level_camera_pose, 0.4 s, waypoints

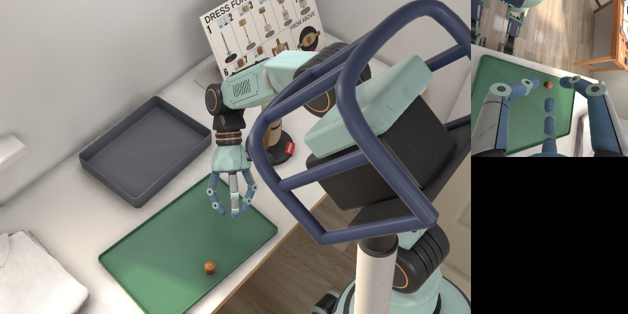R 11 1071 697, 8 70 -71, -83 -35 -44, 40, tips 0 -28 147, 24 14 147, -24 14 147. Base. Camera 1218, 1 78 62, 100 -1 0
R503768424508570429417465456040t500500500i500500500m500500500 B500500500

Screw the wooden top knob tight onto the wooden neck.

R500771421519581445449460424040t500501500
